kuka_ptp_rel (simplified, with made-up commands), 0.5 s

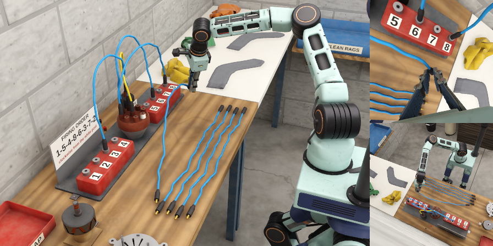R joints -114 -57 -105 88 -72 69 -18, 590 -270 108, 23 -22 -95, 57 -76 31, 14. Torso joints 311. Base. Camera 52 1094 924, 32 -76 -56, -93 -38 -2

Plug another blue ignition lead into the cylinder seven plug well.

PTP_REL {A1 4.24, A2 -1.87, A3 3.56, A4 0.34, A5 2.67, A6 -9.38, A7 12.23}
GRIP(0.3)
